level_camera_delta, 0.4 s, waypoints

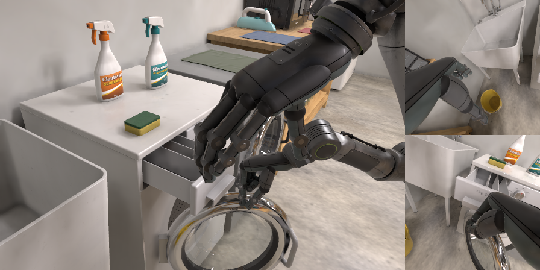R 139 538 611, -23 94 -24, -85 -8 52, 0, tips 18 47 148, 20 62 150, 8 52 88, -12 48 79, -25 47 71. L 79 217 340, 0 100 0, 98 0 21, 114, tips 18 13 147, 25 -124 148, 5 -124 149, -15 -125 145, -33 -123 122. Camera 1291, 2 49 87, 100 -4 0

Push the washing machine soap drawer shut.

R473542526496500501500t500503499i501494499m500500495r500500496l500500496 L500500500
